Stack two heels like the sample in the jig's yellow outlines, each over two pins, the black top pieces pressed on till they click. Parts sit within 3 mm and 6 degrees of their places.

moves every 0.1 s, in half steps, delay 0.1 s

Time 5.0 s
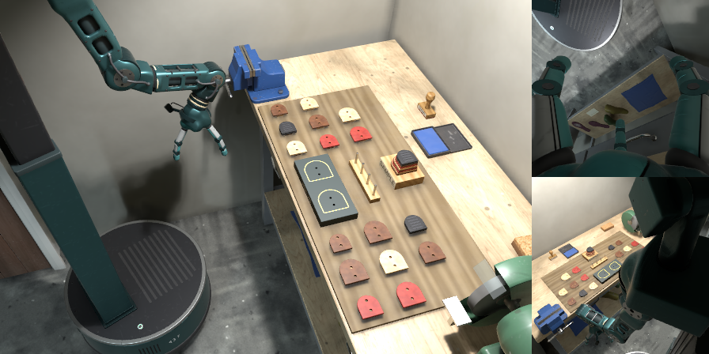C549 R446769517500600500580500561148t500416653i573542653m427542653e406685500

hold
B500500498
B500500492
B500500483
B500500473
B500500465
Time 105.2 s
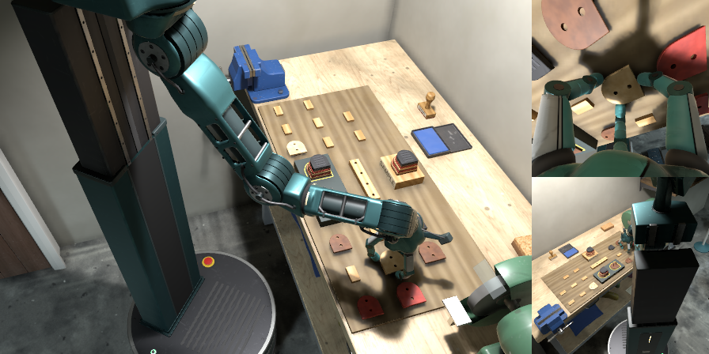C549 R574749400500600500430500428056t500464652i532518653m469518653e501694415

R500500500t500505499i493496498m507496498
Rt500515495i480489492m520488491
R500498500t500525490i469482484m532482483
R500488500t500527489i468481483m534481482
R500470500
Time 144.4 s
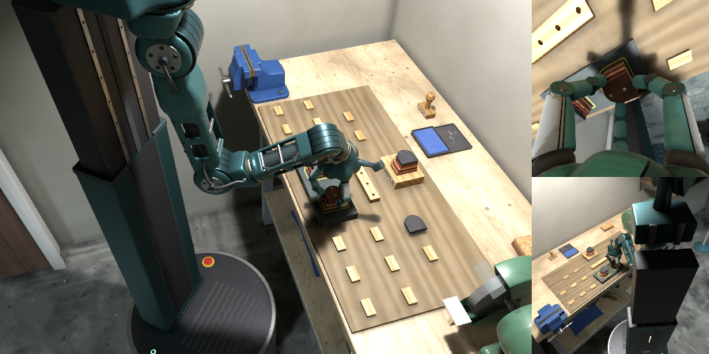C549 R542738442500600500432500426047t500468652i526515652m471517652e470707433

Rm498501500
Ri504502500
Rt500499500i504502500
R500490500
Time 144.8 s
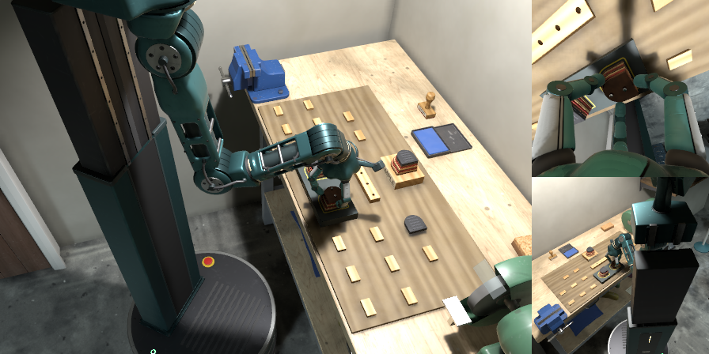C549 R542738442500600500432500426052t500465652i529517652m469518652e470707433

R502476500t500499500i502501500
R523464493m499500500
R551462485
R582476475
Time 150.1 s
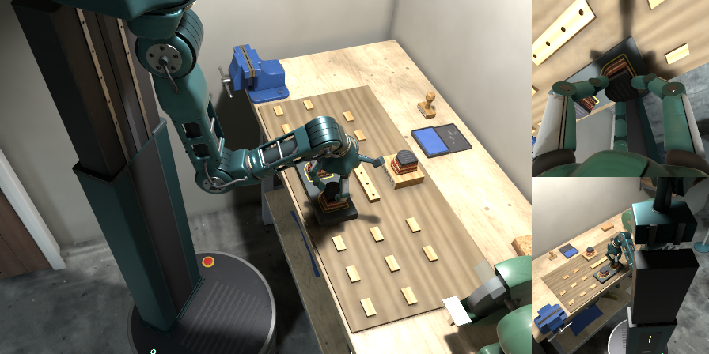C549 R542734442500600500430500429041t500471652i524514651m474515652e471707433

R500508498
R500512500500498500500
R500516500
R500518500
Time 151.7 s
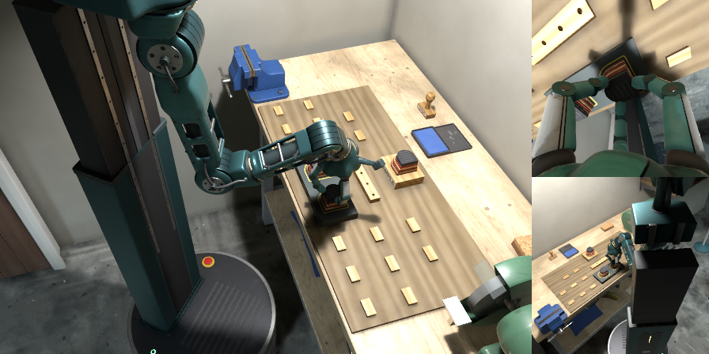C549 R542736442500600500431500428041t500471651i524514651m475515651e471707433

R500498500t500501500i499500500m501500500
Rt500499500i501500500m499500500
Rt500499500i501501500m499500500
Rt500499499i501501499m499500499
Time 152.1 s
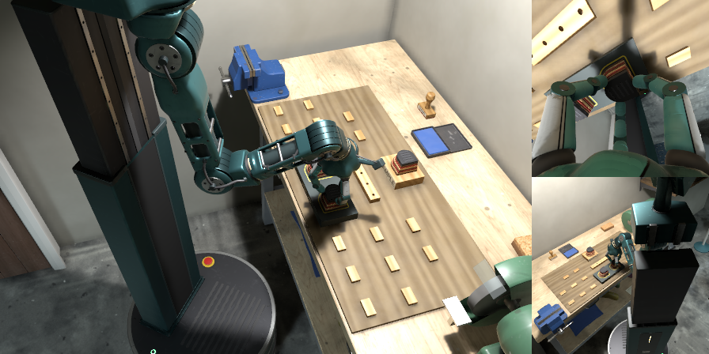C549 R542736442500600500431500428046t500469652i526515652m472516652e471707433

Rt500498499i502501499m499501499
Rt500496500i503502500m497502500
Rt500497500i502501500
R498500500i503501500
R498490500t500498501i503502501
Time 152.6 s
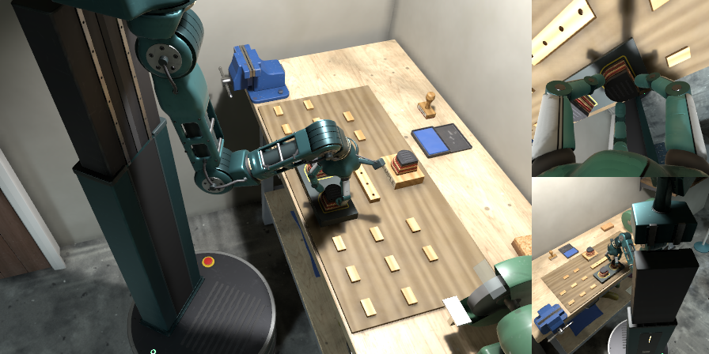C549 R542735442500600500431500428053t500465651i529517651m469518652e471707433

R500476500m499501500
R510450497
R519430495t500499500
R542428492
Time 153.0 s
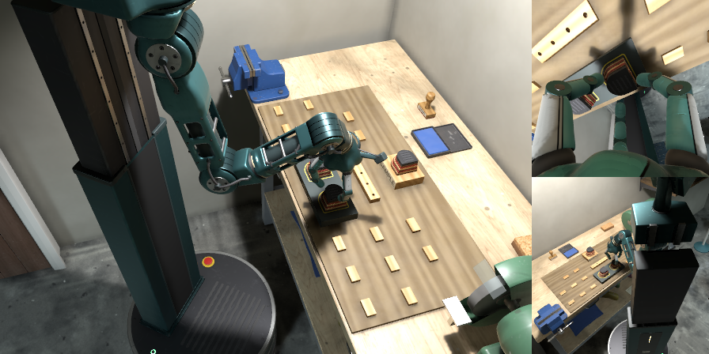C549 R544726441500600500431500428056t500463652i531518652m468518652e477706433

R558440488
R554460487
R538474491
R519488495
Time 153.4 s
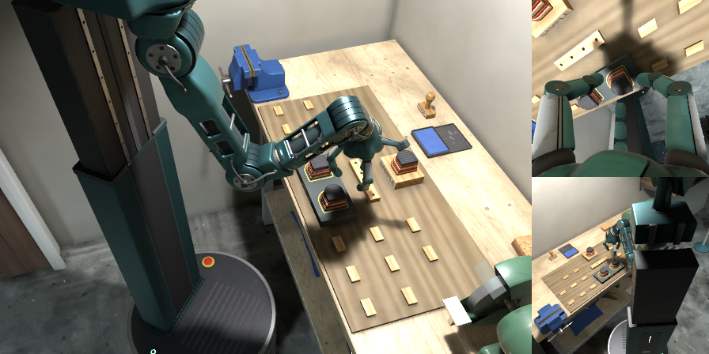C549 R554717439500600500431500428057t500463652i531518652m468518652e491702431

hold
hold
hold
hold
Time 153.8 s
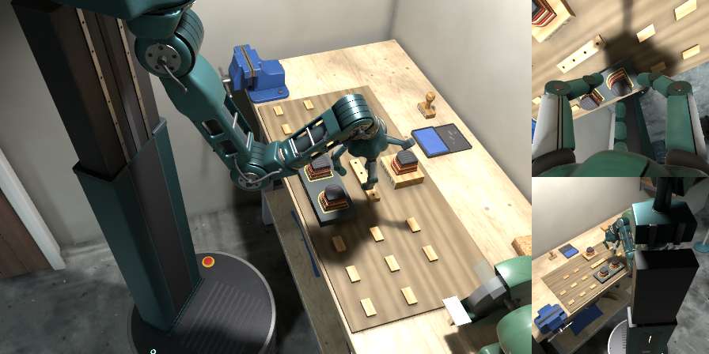C549 R554717439500600500431500428057t500463652i531518652m468518652e492701431

hold
hold
hold
hold
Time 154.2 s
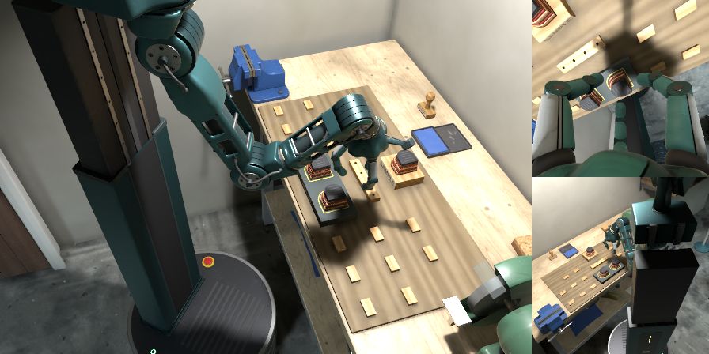C549 R554717439500600500431500428057t500463652i531518652m468518652e492701431

hold
hold
hold
hold
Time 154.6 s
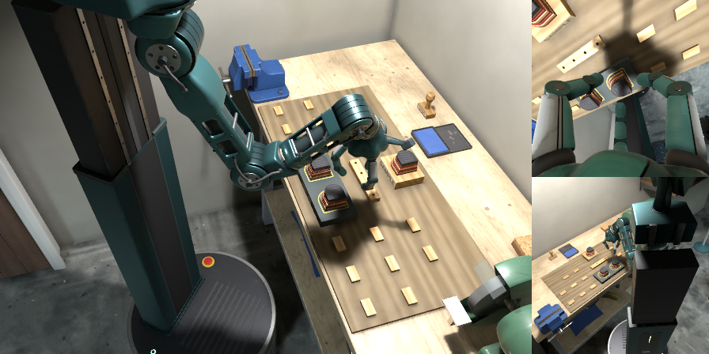C549 R554717439500600500431500428057t500463652i531518652m468518652e492701431

done
